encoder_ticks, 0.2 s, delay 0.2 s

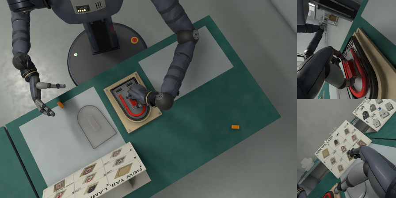R joints -33 15 18 137 68 -31 41, 410 -221 187, 54 83 -14, 84 -54 2, 96, tips 15 -12 123, 21 106 124, 4 106 125, -13 107 122, -28 104 102. L joints 43 27 -47 84 96 -98 -128, 455 73 57, 11 -50 -86, 96 28 -4, 32, tips 15 -14 124, 15 -78 125, 6 -45 63, -11 -43 56, -22 -42 51. Torso joints 655. Base. Camera 827 46 1426, -25 7 -97, 26 97 0
1675,2213,2252,3603,2817,1700,2518,96,15,-12,123,21,106,124,4,106,125,-13,107,122,-28,104,102,2533,2358,1518,3009,3141,928,588,32,15,-14,124,15,-78,125,6,-45,63,-11,-43,56,-22,-42,51,655,0,0,2048

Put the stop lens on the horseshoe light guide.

1675,2213,2252,3603,2816,1700,2518,96,15,-12,123,21,106,124,4,106,125,-13,107,122,-28,104,102,2497,2381,1538,3041,3138,965,537,18,15,-14,124,15,-77,125,6,-44,63,-10,-43,56,-21,-41,51,655,0,0,2048
